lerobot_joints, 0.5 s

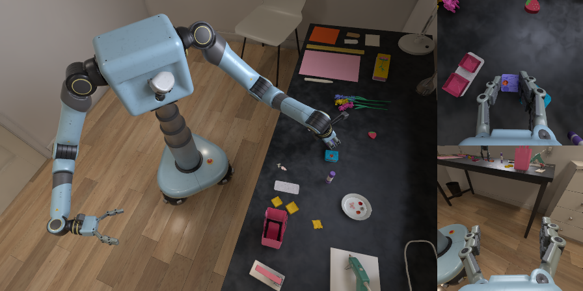R joints 11 41 70 -65 81 -101, 475 -350 753, 33 90 -30, 94 -32 8, 104. L joints 37 32 72 -1 -98 -106, 530 603 774, 1 49 -87, 100 0 2, 35. Torso joints 344. Camera 938 13 1724, -54 12 -83, 40 91 -12
{"right_j1.pos": 11.4, "right_j2.pos": 41.2, "right_j3.pos": 70.4, "right_j4.pos": -64.9, "right_j5.pos": 80.6, "right_j6.pos": -101.2, "right_grip.pos": 100, "left_j1.pos": 36.6, "left_j2.pos": 32.0, "left_j3.pos": 72.2, "left_j4.pos": -1.2, "left_j5.pos": -98.3, "left_j6.pos": -105.7, "left_grip.pos": 33, "t1.pos": 344.0}

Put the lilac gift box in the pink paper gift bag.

{"right_j1.pos": 11.4, "right_j2.pos": 41.2, "right_j3.pos": 70.4, "right_j4.pos": -64.8, "right_j5.pos": 80.5, "right_j6.pos": -101.2, "right_grip.pos": 100, "left_j1.pos": 39.4, "left_j2.pos": 33.8, "left_j3.pos": 76.4, "left_j4.pos": -0.3, "left_j5.pos": -105.1, "left_j6.pos": -107.9, "left_grip.pos": 31, "t1.pos": 344.2}
